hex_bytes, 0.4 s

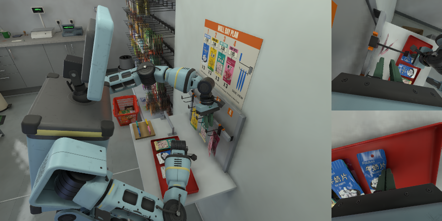R 58 854 577, 0 100 0, 23 0 -97, 2. L 220 601 688, 15 96 -24, -91 3 -41, 17. Base. Camera 1674, 0 59 80, 100 0 0

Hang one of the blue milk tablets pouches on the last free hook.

8137DE5A08518EB7D5FC880A80F7C6800800800D91800800800
